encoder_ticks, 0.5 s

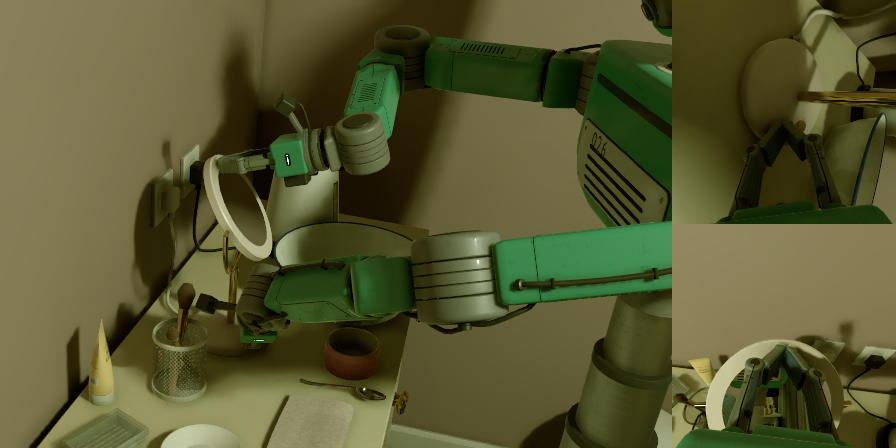R joints 87 31 81 109 12 88 105, 642 -174 306, 93 -21 -31, -25 -96 -9, 0. L joints 76 -4 60 48 -34 -28 23, 587 -126 32, 9 -69 -72, 8 -72 69, 0. Torso joints 402. Camera 601 1027 775, -10 -90 -42, -99 7 11
3038,2397,2966,3285,2187,3053,3243,0,2918,2004,2732,2595,1666,1731,2314,0,402

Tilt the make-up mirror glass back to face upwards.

3055,2397,2977,3422,2212,3187,3262,40,2935,1997,2718,2596,1673,1709,2335,0,401
